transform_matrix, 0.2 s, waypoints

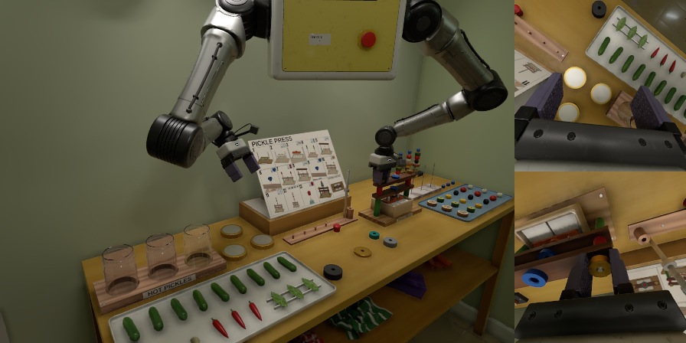R 297 -320 175, 0 0 -100, -41 91 0, 27. L 92 214 279, -35 -51 -79, -84 55 2, 94. Base. Camera -874 232 594, 95 -5 -31, -5 -100 0
right matrix: -0.912 -0.410 0.003 0.297 -0.410 0.912 0.001 -0.320 -0.003 0.000 -1.000 0.175; gripper: 0.027
left matrix: -0.423 -0.835 -0.352 0.092 -0.665 0.550 -0.505 0.214 0.616 0.021 -0.788 0.279; gripper: 0.094
base: 0.000 0.000 0.000

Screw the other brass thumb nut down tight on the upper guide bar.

right matrix: -0.999 0.036 0.003 0.297 0.036 0.999 0.000 -0.320 -0.003 0.000 -1.000 0.175; gripper: 0.000
left matrix: -0.435 -0.829 -0.352 0.093 -0.656 0.559 -0.507 0.214 0.617 0.011 -0.787 0.279
